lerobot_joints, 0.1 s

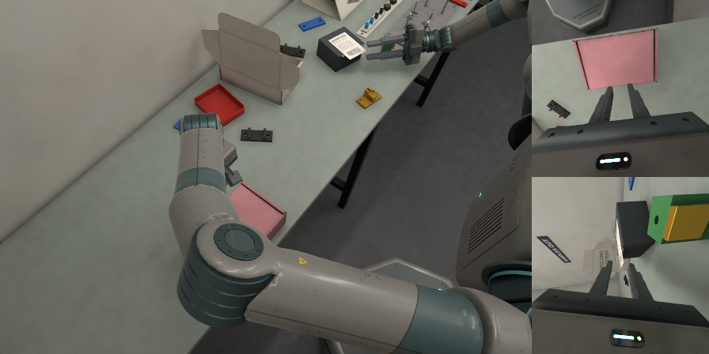R joints 67 87 -127 75 51 65 -49, 491 -649 885, 87 48 -14, -22 13 -97, 37. L joints 110 19 -124 87 112 -65 45, 662 108 971, 0 0 -100, 22 98 0, 34. Torso joints 723. Base. Camera 369 466 1825, 21 -47 -86, -91 -42 1
{"right_j1.pos": 66.6, "right_j2.pos": 87.4, "right_j3.pos": -127.3, "right_j4.pos": 75.3, "right_j5.pos": 51.0, "right_j6.pos": 64.7, "right_j7.pos": -49.2, "right_grip.pos": 29, "left_j1.pos": 110.1, "left_j2.pos": 19.2, "left_j3.pos": -124.4, "left_j4.pos": 87.3, "left_j5.pos": 112.1, "left_j6.pos": -65.0, "left_j7.pos": 44.6, "left_grip.pos": 27, "t1.pos": 722.5, "forward.pos": 0.0, "left.pos": 0.0, "turn_left.pos": 0.0}

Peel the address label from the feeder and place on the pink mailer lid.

{"right_j1.pos": 62.6, "right_j2.pos": 86.3, "right_j3.pos": -121.3, "right_j4.pos": 76.2, "right_j5.pos": 51.4, "right_j6.pos": 61.8, "right_j7.pos": -49.5, "right_grip.pos": 29, "left_j1.pos": 110.0, "left_j2.pos": 19.2, "left_j3.pos": -124.4, "left_j4.pos": 87.3, "left_j5.pos": 112.1, "left_j6.pos": -65.0, "left_j7.pos": 44.6, "left_grip.pos": 27, "t1.pos": 723.6, "forward.pos": 0.0, "left.pos": 0.0, "turn_left.pos": 0.0}
